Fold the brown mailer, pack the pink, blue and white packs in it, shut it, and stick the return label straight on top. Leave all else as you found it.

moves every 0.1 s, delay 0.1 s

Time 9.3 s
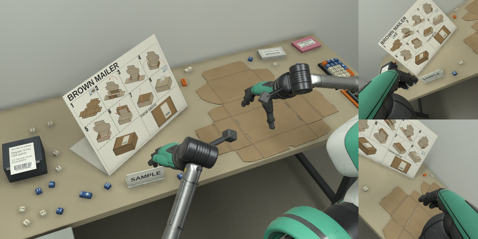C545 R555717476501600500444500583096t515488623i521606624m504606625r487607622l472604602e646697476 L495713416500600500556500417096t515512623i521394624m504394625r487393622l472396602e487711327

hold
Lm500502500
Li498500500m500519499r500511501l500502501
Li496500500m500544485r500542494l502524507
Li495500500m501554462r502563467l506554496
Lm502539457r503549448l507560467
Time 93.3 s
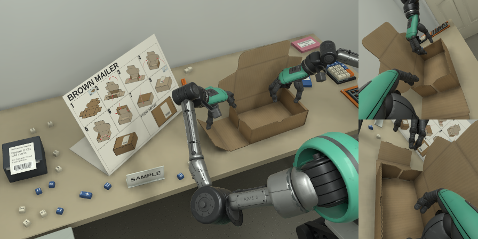C545 R590748526504600497402505522056t515511624i524582626m506583625r490540566l479540559e692715504 L531742500515598514428521434096t516511624i524395624m506394625r490460567l478461561e518728403

R493509498501506500500t500498500i500502500 L489505500500504497500t499487501i500511501m500512500
R490513497501507501500e496503499 L485507501500506496500t499488500i500512500m500512500
R489513498501508501500 L484507501500507496500t500490500i500511500m500512500
R490513498501508501500l500499500 L484507501500507497500t500489500i500511500m500512500
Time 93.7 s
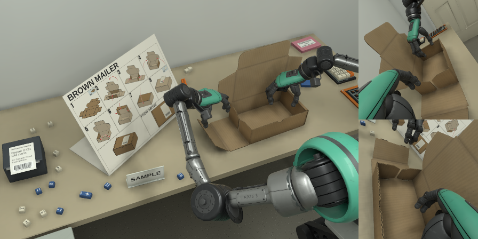C545 R586752526503600499405503531060t515509624i524585626m506584625r490540566l479540559e690716504 L525744500521597513424525440071t515495625i524410625m506409625r490460566l479461559e519727406

R490513497501508501500 L485508501500506497500t500487500i500512500m500512500
R493517498501505501500 L489510500501504496500t500489500i500511500m500512500
R497522499 L495514500502502496500t500494499i499503500m500504499r500500499
R500525500 L498516499502501496500t500502500i500501500m500501500r500499500
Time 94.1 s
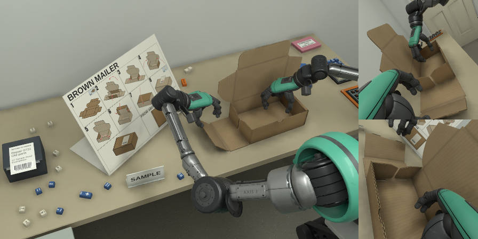C545 R583760525502600499408502538060t515509624i524585626m506584625r490540566l479539559e688720502 L521749500527595513422530445044t515482625i524423626m506423625r490460566l479461559e519726410

R500525500 L499516500502500496500t500499500i500503500m500503500r500499500
R500521500 L499515500502500496500t501484497i500510498m500509498r500500499l500500499
R500514500 L500513499502500496500t500499500i500501500m500501500r500501500l500500501
R500509500 L500512499502500496500t500503500i500499500m500499500l500500501
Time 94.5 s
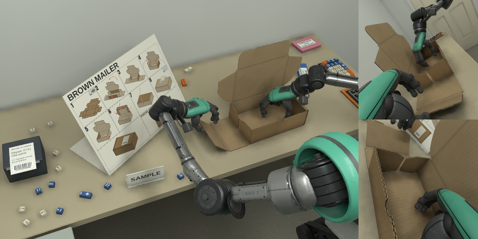C545 R583768525502600499407502538060t515509624i524584626m506584625r490540566l479539559e688723501 L521755500533593515423536447031t516474623i524428625m506428624r490460565l479461559e521729409

R501508500 L499511499502499496500m500498501r500500501
R501509500 L499511500502499495500
R501512500 L499511500502500495500
R501513500 L500509501
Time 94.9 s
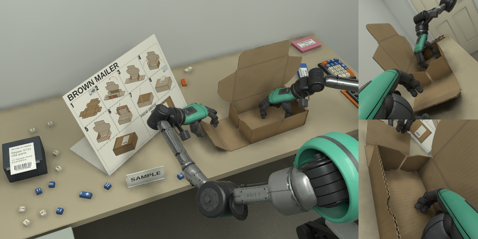C545 R583769525501600500407501538060t514509624i524583625m506583625r490540566l479539559e688723500 L521759500539590518426543448040t515481624i524426625m506425625r490460566l479461560e523731410

Ri500501500 L499505501
Rt501501500m500502501
Rt501502500i500502500 Lt500499500i500501500m500501500
Rm500503501 Lt500495500i500504500m500505500
Ri500503500
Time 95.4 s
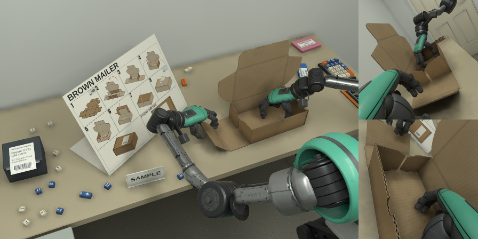C545 R583769525501600500407500538060t514508624i524583625m506583625r490540566l479539559e688723500 L521760500540590519427543448039t515480624i524426625m506426625r490460566l479461560e523731410

Rt501503500 Li500504500m500505500
Rm501504501 Lt500497500i500504500m500505500
Rm501504502 Lt500497500i500504500m500505500
Rt502503501i500503501 Lt500497500i500504500m500505500
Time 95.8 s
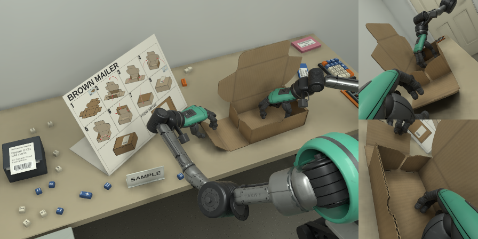C545 R583770525501600500407500538060t515508624i524583625m506583625r490540566l479539559e688723500 L521760500540590519427543448028t515475624i524432625m506433625r490460566l479461560e523731410

Lt500497500i500504500m500505500
Rt502504501i500504500m500505502 Lt500497500i500504500m500505500
Lt500497500i500504500m500505500
Lt500496500i500504500m500505500
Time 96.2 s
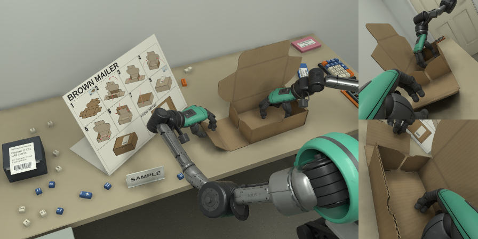C545 R583769525501600500407500538060t515509625i524585626m506583625r490540566l479539559e688723500 L521760500540590519426543448018t515472624i524437625m506440625r490460566l479461560e523731410

Ri500499500 Li500504500m500505500
R502513500499501499500t501504500m500501501 Lt499496500i500504500m500505500
Rt501510499i500495500m500497500r500500498l500501499 Lt499496500i500505500m500505500
Rt501516499i499493500m500494499r500500497l501500497 Lt500496500i500505500m500504500
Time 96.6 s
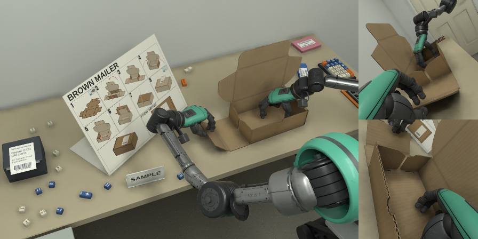C545 R583769525501600500408501538061t514508625i524586625m506583625r490540566l479539559e688723500 L521760499540590519427543448008t515467624i524442625m506446625r490460566l479461560e523731410

Rr500500497l501501497 Lt500496500i500505500m500501500
Rt501512500i500495500m500497500r500500497 Lt500501500i500505500
R502513500t501508500m500502501r500500497l501500498 Lt501486495i499505497m499508496r500500499l500500499
Rt501505500i500496500m500503501r500500497l500500498 Lt504470486i497512493m498516491r500500497l500500497
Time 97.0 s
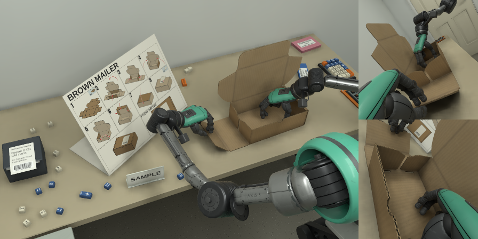C545 R583769525501600500408501538056t514510624i523586625m506578624r490540563l479540556e688723500 L521760499540590519427543448004t515466625i524447626m507447626r490460566l479461560e523731410

Rt501504500m500504501l500500498 Lt506458475i495517489m497522485l501500497
Rt501503500i500497500r500501499l500501499 Li496515492m497523485r500500497
Rt501502500r500502500 Lt506460476r500500497l501499497
Rm500504501r500501501l500500502 Lm497524484r500500497
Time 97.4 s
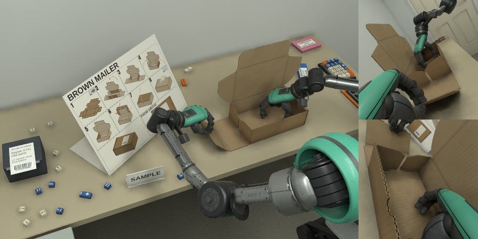C545 R583769525501600500408501538057t514510624i524586625m506579625r490540560l479540554e688723500 L521760500540590519427544448000t515462623i523451623m507448625r490460563l479461557e523731410

Rt501501500i500498500r500500502 Li497515492r500500497l500500498
Rr500500502l500499502 Lr500500497l500500498
Rr500500502l501499502
Lr500499498l500499498
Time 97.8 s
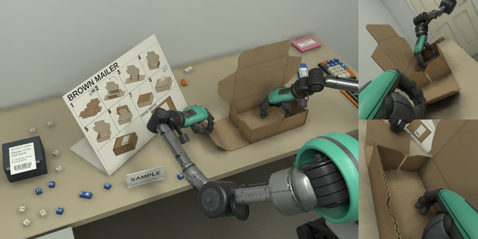C545 R583770525501600500408501538057t514510624i524586625m506579624r490541562l478540556e688723500 L521760500540590519426544448000t514462623i522451623m506447626r490460559l479460554e523731410

Rt501501500m500505500r500500502 L498501502
Rl500500501 L502497503497499504500
Rm500504501 L506492505496499508500r499499499l500499499
Rt501501501 L509488507495499510500
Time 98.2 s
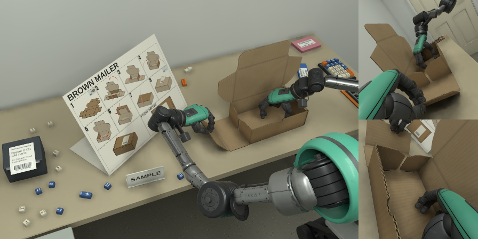C545 R583770525501600500408501538059t514509624i524585625m506582624r490541564l479539558e688724500 L523758500536592517425539447000t514462623i522451623m506448625r490459557l478459552e522731410

L511486507495500510500
L516481509494500513500t507461477r500499499
L521475512492499516500
L527472515492499517500
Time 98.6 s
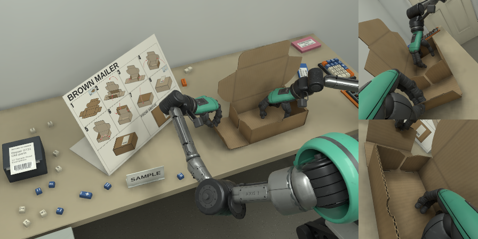C545 R583769525501600500408501538059t514509624i524585625m506581625r490541564l479539558e688723500 L529751503518598508419520445000t514461623i522451623m506448625r490458556l478458551e521728411

L531473516492500517500m498525483r500499499
L530480515493500515500
L526487514495499512500
L523492512496499510500
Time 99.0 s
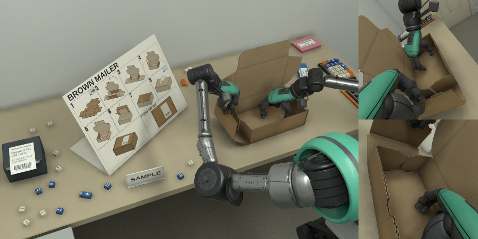C545 R583769525501600500408501538059t514510624i524585625m506582625r490541564l479539558e687723500 L539743508497600499418497443000t514460622i522450624m506448626r490457556l478458551e521723420

L522493512496500510500
L522496512495500510500t507464479i497517491m498526482
L522499513495500510500
L523501513496500510500
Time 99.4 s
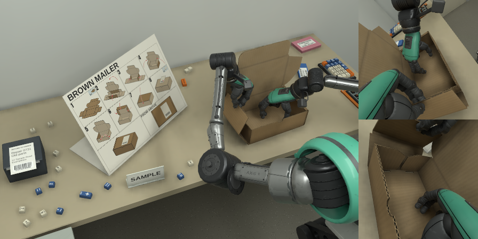C545 R583769525501600500408501538059t514510624i524585625m506582625r490541564l479539558e688723500 L547741511484598493419483444000t514460622i522450624m506448626r490457556l478458551e524720427

L522501512496500509500t506468483i497515492m498523484
L505500505499500501500t502486495i499507497m499510494e500496504
L484499496504500491500t500501500i499500500m499500500
L468501488507500486500t500501500i499499500m500499500
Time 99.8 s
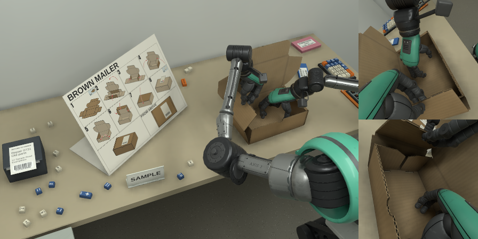C545 R583769525501600500408501538059t514510624i524585625m506582625r490541564l479539558e687724500 L551740513480597491420478445000t514461623i523449624m505446627r490457556l478458551e525718431

L463503486507500486500t500502500i499499500m500499500
L465504487505500487500i500498499m500498499
L468503488504499489500t500504500i499496500m500496499r500500501
L473495488503498493500t500511501i500488501m500488499r500501502l500500503
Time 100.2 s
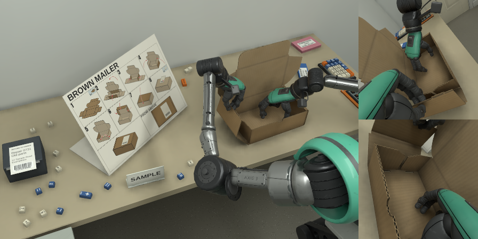C545 R583769525501600500408501538059t514510624i524585625m506582625r490541564l479539558e688724500 L538741507498600499418498443004t514464623i522446624m506443626r490457556l478458551e520721420

L477485487503495496500t501516501i501483501m501484499r500502506l500501504
L480488485504490496500t501518501i501481501m501482500r500501504l501502506
L480501483505486495500t500518501i501481501m500483500
L480510481506483494500i501486500m500488500r500502503l500500502
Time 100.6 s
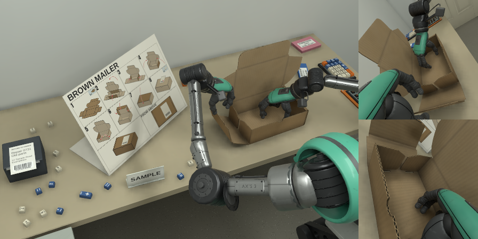C545 R583769525501600500408501538059t514510624i524585625m506582625r490541564l479539558e688724500 L530737502503600505424506435041t515482624i523426625m506425625r490459561l479460557e517721413

L480512481506483494500t500506500r500502503l500500502
L480512481506483494500r500501503
L480512481506483495500
L482513482505484495500r500499502l500501501
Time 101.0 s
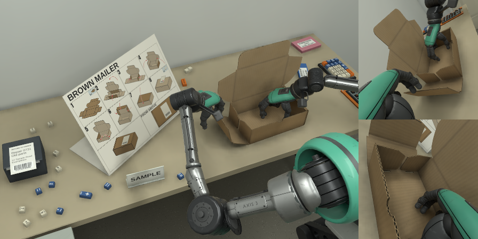C545 R583769525501600500408501538059t514510624i524585625m506582625r490541564l479539558e688724500 L522741494509598516443518420060t515491624i524416625m506416625r490461564l478460559e516726394

L485514485505486495500
L490518491503491497500
L496522497l501500500
L500524501
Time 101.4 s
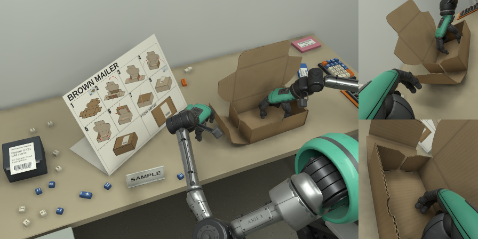C545 R583769525501600500408501538059t514510624i524585625m506582625r490541564l479539558e688724500 L517749488511597524459526413060t515491624i524416625m506416625r490460566l478461560e519728379

L501525503
L501525502
L501524502
L500516502
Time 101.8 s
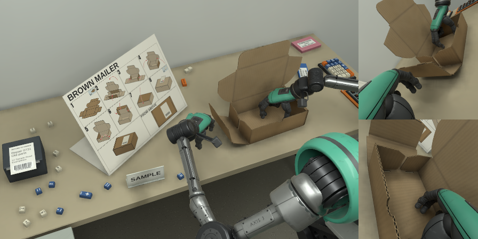C545 R583769525501600500408501538059t514510624i524585625m506582625r490541564l479539558e688724500 L518758488511597523458526413060t515491624i524416625m506416625r490460566l479461560e521732378

L500507501
L500502501
hold
hold
hold
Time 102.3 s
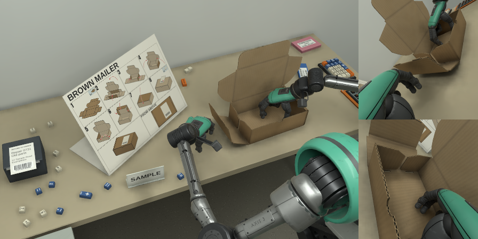C545 R583769525501600500408501538059t514510624i524585625m506582625r490541564l479539558e688724500 L518760488511597523458526413060t515491624i524416625m506416625r490460566l479461560e522732378

hold
L499500503
hold
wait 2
L510504507502502499500
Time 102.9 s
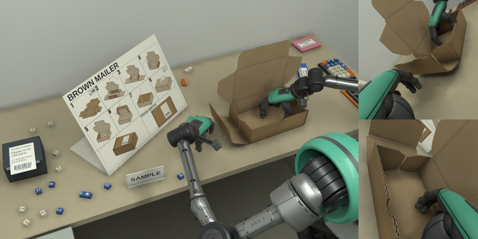C545 R583769525501600500408501538059t514510624i524585625m506582625r490541564l479539558e688724500 L518760489511597523458526413060t515491624i524416625m506416625r490460566l479461560e521732379

L519506512504505497500
L517505512507509496500
L507503508509512495500
L502502506509513494500
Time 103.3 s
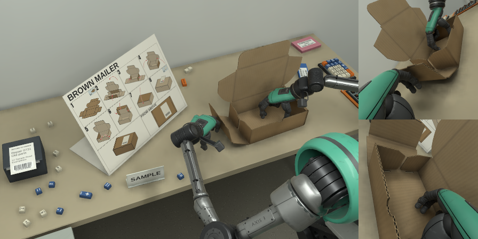C545 R583769525501600500408501538059t514510624i524585625m506582625r490541564l479539558e688724500 L524761493517594529452534419060t515491624i524416625m506416625r490460566l479461560e524736383

L501501507508512493500
L502500507508512493500
L503500507508512493500
L504499508508512493500
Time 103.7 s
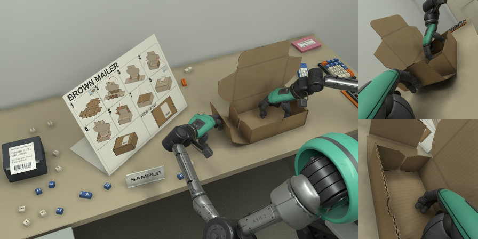C545 R583769525501600500408501538059t514510624i524585625m506582625r490541564l479539558e688724500 L525761495532588536442548434060t515491624i524416625m506416625r490460566l479461560e526739390

L506497509507512492500
L507496510506512492500
L507496510505512493500
L508495510504511494500
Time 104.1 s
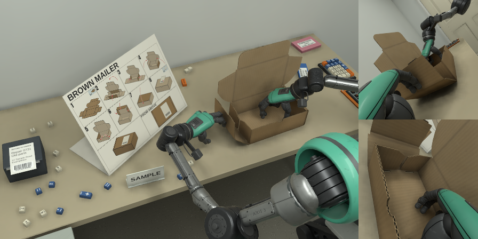C545 R583769525501600500408501538059t514510624i524585625m506582625r490541564l479539558e688724500 L528759499547579538438561450060t515491624i524416625m506416625r490460566l479461560e528739400

L509495510503510495500
L510495510503509496500
L511495510502509497500
L515495512501510498500
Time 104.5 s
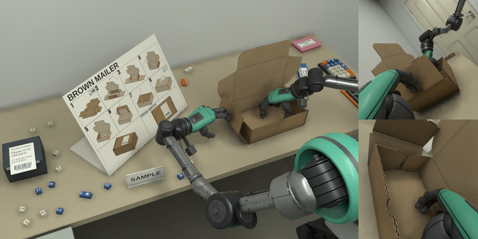C545 R583769525501600500408501538059t514510624i524585625m506582625r490541564l479539558e688724500 L533757502558574534436567463060t515491624i524417625m506416625r490460566l479461560e528737410

L520494514500509499500
L524495514499506501500i500498501
L525496513499502502500t500499500i500499501m500501500
L524498512498500503500
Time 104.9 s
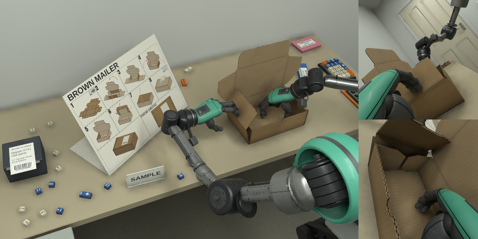C545 R583769525501600500408501538059t514510624i524585625m506582625r490541564l479539558e688724500 L541754507562574528433568470060t515491624i524416626m506416625r490460566l479461560e531736416

L522499512498499505500t500497500i500501500m500503500e502501500
L520501511496500508500t500496500i500503499m500503500
L517502509495500511500t500495500i500505499m500505500
L511504506495500511500t500495500i500504500m500505500
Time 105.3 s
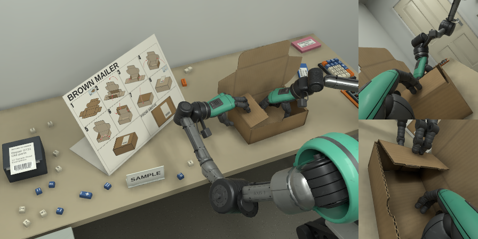C545 R583769525501600500408501538059t514510624i524585625m506582625r490541564l479539558e688723500 L550754511555580525427560467054t515488624i524419625m506419625r490460566l479461560e531736417

L506505504495500511500t500496500i500505500m500499500
L503506503495500510500t500496500i500505500
L502506503495499510500t500497500i500502500m500502500
L501505502496499510500t500495500i500502500m500506500r500500499l500500499
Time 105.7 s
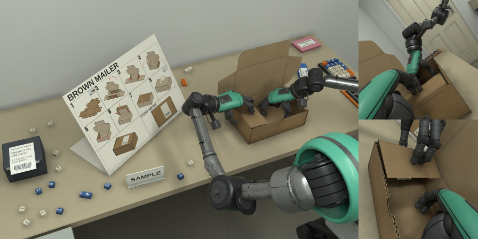C545 R583769525501600500408501538059t514510624i524585625m506582625r490541564l479539558e688723500 L552756512542589519419546463046t515482624i524423625m506420625r490460566l479461560e530734418

L499506501496500510500t500494499i500503499m500507499r500500498l500500498
L498506501495500510500t500494499i500504499m500506499
L498506501495500510500i500504500r500500498
L499504501t500497499m500503500l500500499
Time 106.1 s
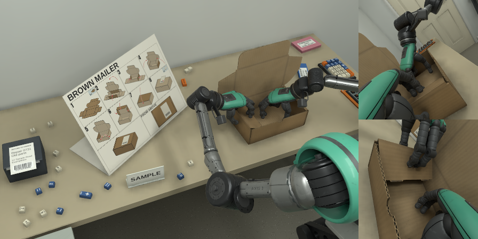C545 R583769525501600500408501538059t514510624i524585625m506582625r490541564l479539558e688723500 L552758512529595513414531460034t515476624i524427624m506427624r490460564l479461558e528732419

Lt500498500i500502500m500503500
hold
hold
L498505500498500502500
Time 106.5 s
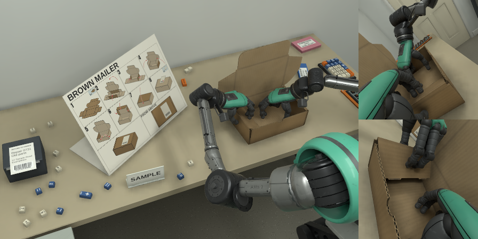C545 R583769525501600500408501538059t514510624i524585625m506582625r490541564l479539558e688723500 L551758512525596512413528460032t515475624i524427625m506427624r490460563l479461557e528732419

L497506499498500503500
L497508499500500500500
L496509499502500495500
L496508499
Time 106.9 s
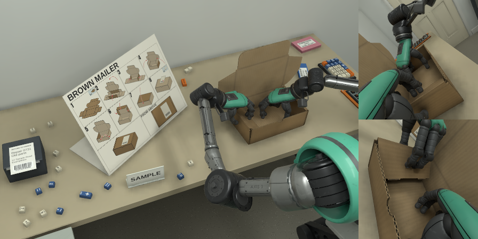C545 R583769525501600500408501538059t514510624i524585625m506582625r490541564l479539558e687723500 L551759511525596512413528460032t515474624i524426625m506426625r490460563l479461557e528733418

hold
hold
R499501501500500500500 L499501501t500498500i499504500m500504500
Lt500495499i499506499m500506499
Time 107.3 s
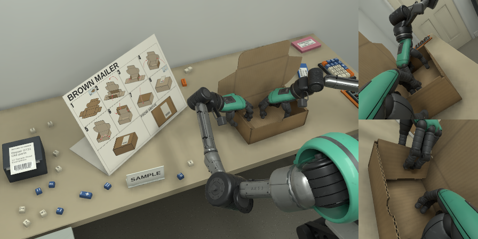C545 R583769525501600500408501538058t514510624i524585625m506582625r490541564l479539558e687723500 L551760511528595513413531460032t515474624i524427625m506427625r490460563l479461557e528733418

R499501501 Lt500494499i499507499m500507499r500499499l500499499
Lt500495499i500506499m500506499
Lt500496499m500506499
L500500500t501495499i500505500m500506499
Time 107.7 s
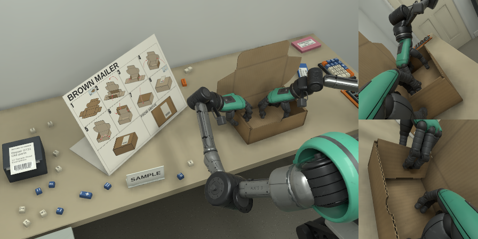C545 R582769525501600500408501538058t515511625i524584625m506583625r490541564l479539558e687724500 L550760511527595513413530460023t515469623i523431625m506431625r490459562l478460556e528733418

R501502500 Lt501493499i499506500m500506499
R503508500499500499500 L500501499t501492498i499506499m500506498
R504513499 L500501498500500499500t501490497i499507498m500507498r500500499l501500499
R505514499 Lt501488497i500507498m499508498
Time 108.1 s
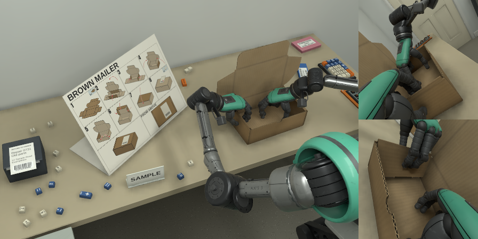C545 R582769525501600500408501538058t515511625i524584625m506583625r490541564l479539558e688723500 L550760511528595513413531460019t515467623i523434625m507434625r490459562l478460556e528733418

Lt502488497
R504514500 Lt503487496i499508498m500508497
Lt503485495i499509498m500510497
Lt503484495i499510498r499500499l500500499
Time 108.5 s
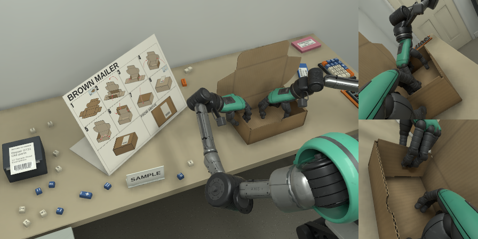C545 R583769525501600500407501538057t515511624i524584625m506584625r490541564l479539558e688723500 L550760511528595513414531460017t515466623i523435625m506435625r490459561l479460555e528733418

Lt503483494i499510497m499511496
Lt502488496i499507498m500507497r500500499
Lt500497499i500501499m500501499r501500501l500500501
Lt500501500i500499500m500499500
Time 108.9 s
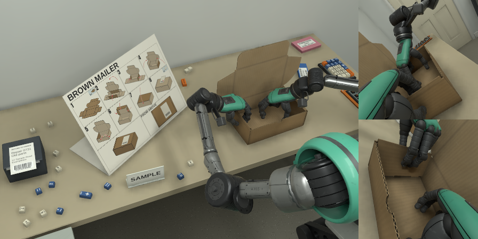C545 R583769525501600500407501538057t515511624i524584625m506584625r490541564l479539558e688724500 L550760511528595513414531460016t515466623i523436625m506435625r490459560l479460555e528733418

Lt500501500i500498500m500498500
Lt500501500
hold
Lt502492499i500505499m500506498r499500504l500501503
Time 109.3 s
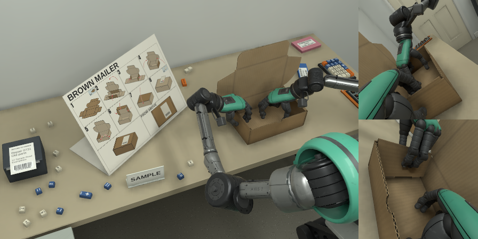C545 R583769525501600500407501538057t515512624i524584625m506584625r490541564l479539558e688724500 L551760511528595513414531460021t514469623i524432625m506432626r491459561l478460556e528733417

Lt504475491i498514496m499514494r499500502l500501501
Lt506462480i497522492m499521490r499499498l500500498
Lt506461478i497521492m499521490r500500497l501499498
Li498521492r500500497l501499498
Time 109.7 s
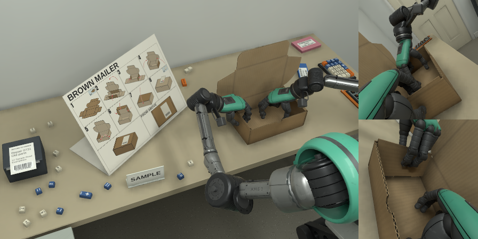C545 R583769525501600500407501538057t515511624i524584625m506584625r490541564l479539558e688724500 L550760510528595513413531460013t514464622i523436625m506436624r490459562l478460556e528733417

Lm499520491r500499497l501499498
hold
Lm499520490r500499497l500500498
hold
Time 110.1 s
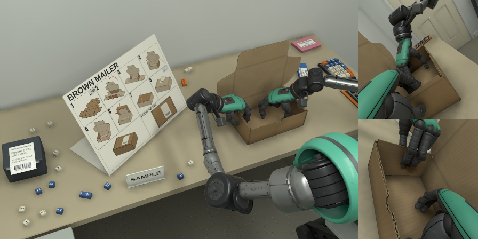C545 R583769525501600500407501538057t515511624i524584625m506584625r490541564l479539558e688724500 L550761510528595513413531460011t515463622i524437625m507437625r490458559l479459553e528733417

Lr500499497l500499498
hold
hold
L502501501
L502503501
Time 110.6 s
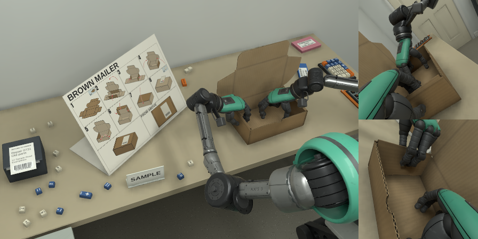C545 R583769525501600500407501538057t515511624i524584625m506584625r490541564l479539558e688724500 L550761510528595513414531460011t515463622i524437625m508437625r490457556l478458551e528733417

L502506501
L502509501
L502512501
L502515501
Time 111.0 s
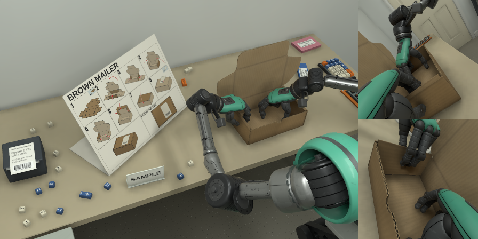C545 R583769525501600500407501538057t515512624i524584625m506584625r490541564l479539558e688723500 L550761510528595514413531461010t515463622i524437625m508437625r490456556l478458551e528733417

L502517501498500500500
L503519502496500503500
L504521502494500506500
L504522502493500508500
